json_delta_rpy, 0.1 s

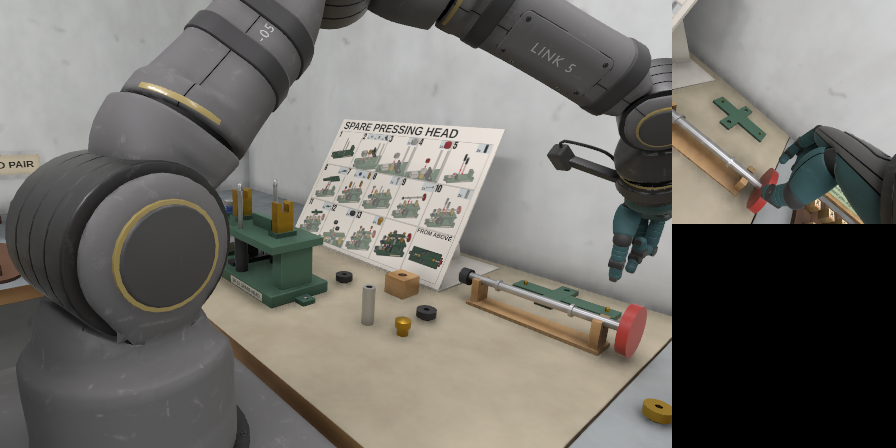R 577 -131 940, 0 12 -99, 100 -5 0, 20, tips 13 17 105, 13 62 105, 5 36 62. Base. Camera -16 -294 1117, 63 73 -25, 76 -64 3

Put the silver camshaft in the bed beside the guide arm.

{"arm": {"position": {"x": 1.2, "y": -4.1, "z": -6.4}}}
